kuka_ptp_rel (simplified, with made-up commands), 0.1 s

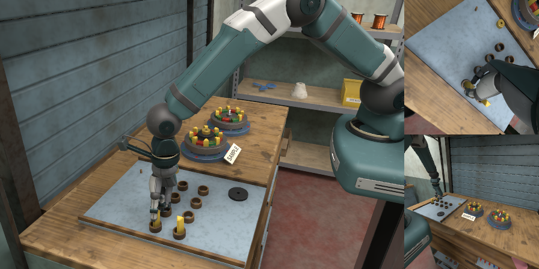R joints -31 47 90 43 120, 537 317 53, -1 60 -80, 2 -80 -60, 0, tips 15 41 124, 18 63 108, 7 44 74. Torso joints 656. Base. Camera 270 846 571, 25 -85 -46, -95 -30 3

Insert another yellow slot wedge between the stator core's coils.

PTP_REL {A1 0.03, A2 -0.29, A3 0.08, A4 0.21, A5 -0.03}
